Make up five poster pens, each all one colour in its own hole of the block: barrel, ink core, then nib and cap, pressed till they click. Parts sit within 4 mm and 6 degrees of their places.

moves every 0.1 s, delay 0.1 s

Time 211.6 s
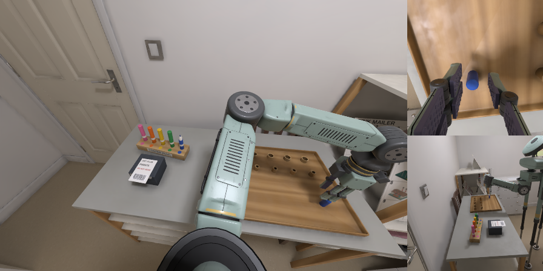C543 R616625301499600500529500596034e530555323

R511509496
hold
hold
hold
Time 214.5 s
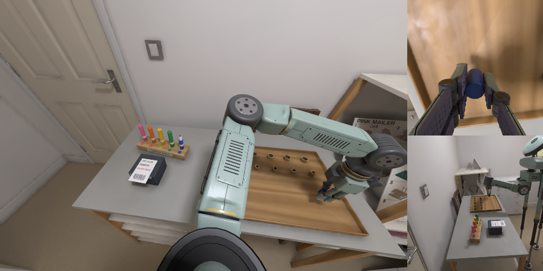C543 R608626305501600500529499596020e518554326

R453487521
R452489522
R453491522
R451491523
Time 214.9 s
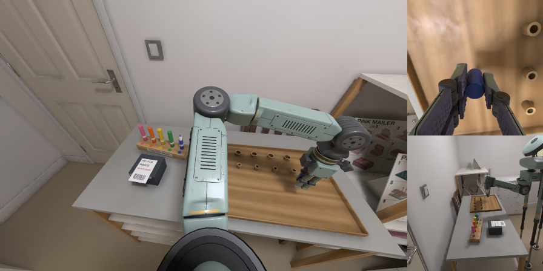C543 R588621314501600500529500596020e496551327

R451491523
R451491522
R452491522
R452491522
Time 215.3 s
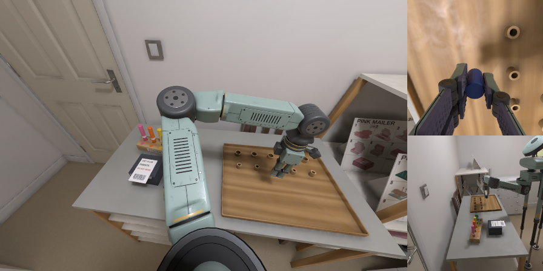C543 R567617323501600500529500596020e474550322

R451491522
R453491521
R452491522
R453490522
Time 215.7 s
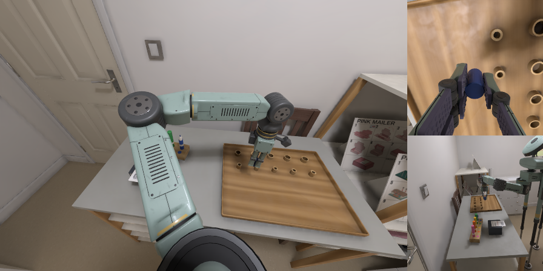C543 R547613333501600500529500596020e456551314

R452490522
R452491522
R451491523
R452491522
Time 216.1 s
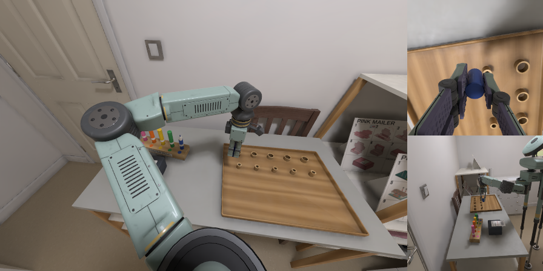C543 R526609343501600500529500596020e442553304

R452490522
R452490522
R452491522
R453492522
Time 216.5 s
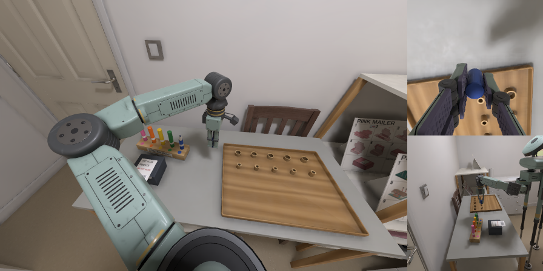C543 R506605352501600500529500596020e434555296

R452491522
R453491522
R453493522
R453495522
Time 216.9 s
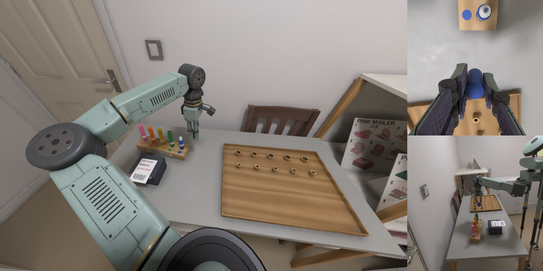C543 R485601362501600500529500596020e430556292

R463499517
R474502512
R486503506
hold
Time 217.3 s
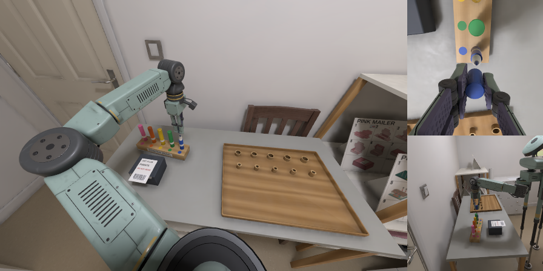C543 R471601368500600500529500596020e429557290

hold
R501500500
R501501501
R502507501
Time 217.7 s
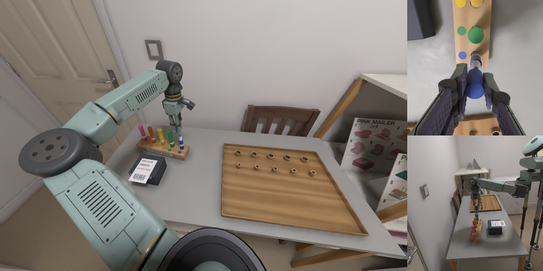C543 R470601369500600500529500596020e429557291

R502514501
R501519501
R500522500
R500521499
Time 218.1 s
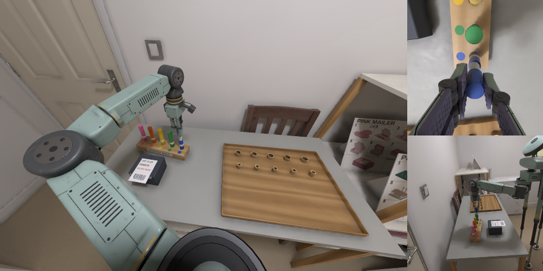C543 R471607369500600500529500596020e428561291

R501518500
R500515500
R500513500
R500513500
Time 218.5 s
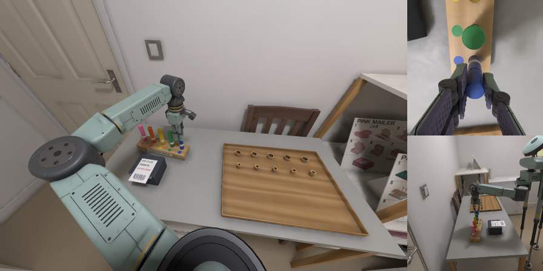C543 R471613369500600500529500596020e427564291

R500516500
R500516500
hold
hold
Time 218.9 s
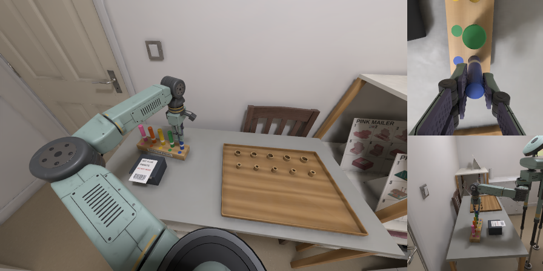C542 R471614370500600501529499596020e427564291

R499510500
R500504500
R500502501
R500501500500500499514
hold
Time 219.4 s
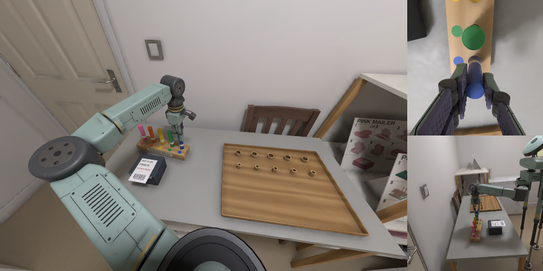C543 R471613369500600500529500596021e427563291

R500500500500500500500
hold
hold
R500500500
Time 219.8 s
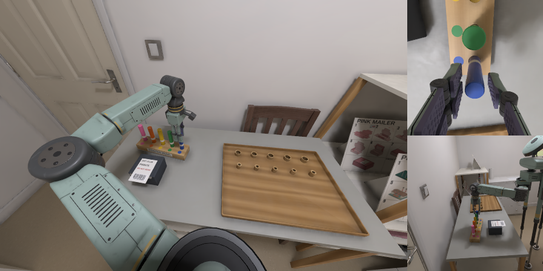C543 R471614369500600500529500596034e427563291

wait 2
R500488500
R500474500
R500461499
R500454498500500500540
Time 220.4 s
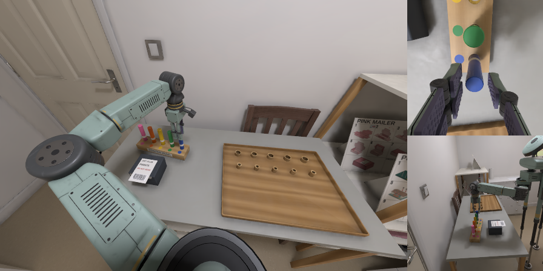C543 R471606369500600500529500596034e428559291

R503453491500500500540
R505455483500500500540
R506461473500500500540
R507467467499500500536
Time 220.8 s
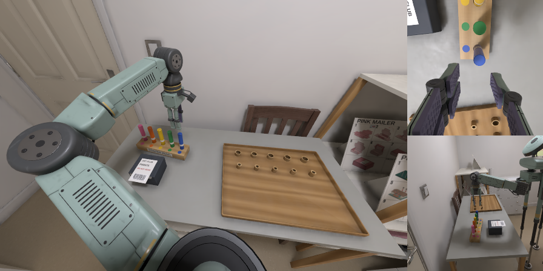C543 R472587364500600501529499596048e429549286

R507477470
R506486478
R503494488
hold
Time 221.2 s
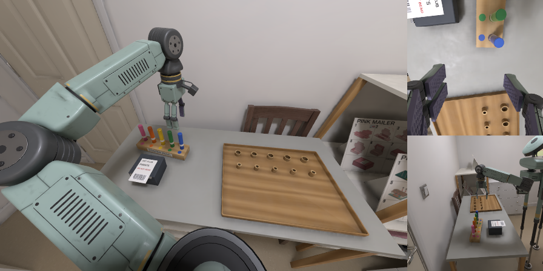C543 R475578352500600500529500596080e428546281

hold
hold
R500500500
hold
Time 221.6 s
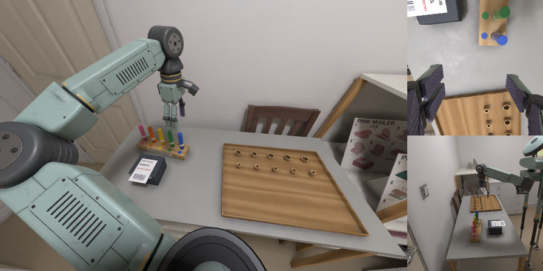C543 R475578352500600500529500596080e428546281

hold
hold
hold
hold
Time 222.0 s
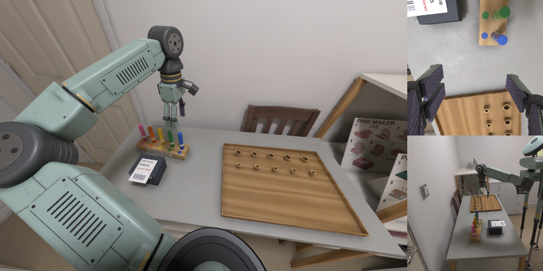C543 R475577352500600500529500596080e428546281

hold
hold
hold
hold
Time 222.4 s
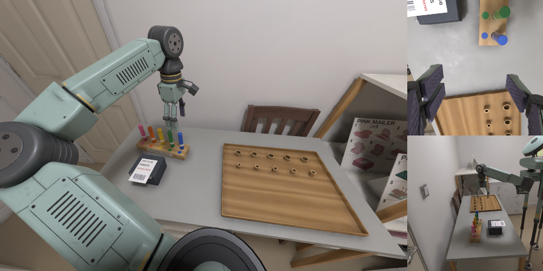C543 R475577352500600500529500596080e428546281

done
